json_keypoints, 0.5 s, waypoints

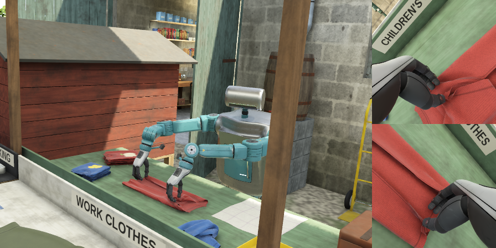R 648 -232 30, -28 -2 -96, 96 5 -28, 22, tips 15 29 125, 21 65 126, 4 65 125. L 706 86 40, -17 0 -99, -98 -6 17, 23, tips 15 -28 125, 21 -66 125, 4 -66 125. Base. Camera 1819 1254 718, -69 -70 -20, -72 69 6
{"right": {"points": [681.2, -230.0, 145.2, 627.8, -232.9, 35.8, 667.6, -230.9, 24.2], "thumb": [15.3, 28.6, 124.6], "index": [20.9, 65.1, 125.6], "middle": [3.8, 65.3, 125.3]}, "left": {"points": [726.3, 86.5, 158.7, 685.1, 84.8, 44.0, 727.2, 87.2, 36.8], "thumb": [14.7, -27.8, 124.6], "index": [21.1, -65.6, 125.2], "middle": [4.1, -65.6, 125.5]}, "base": [0.0, 0.0, 0.000]}

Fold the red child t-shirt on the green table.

{"right": {"points": [677.1, -229.2, 157.1, 637.7, -231.0, 41.2, 685.6, -228.5, 35.0], "thumb": [15.3, 25.4, 124.5], "index": [20.9, 68.1, 125.6], "middle": [3.7, 68.3, 125.4]}, "left": {"points": [726.8, 88.3, 169.8, 694.5, 87.1, 51.7, 742.7, 89.8, 48.4], "thumb": [14.7, -24.9, 124.6], "index": [21.1, -68.4, 125.2], "middle": [4.1, -68.6, 125.5]}, "base": [1.0, 0.0, 0.001]}
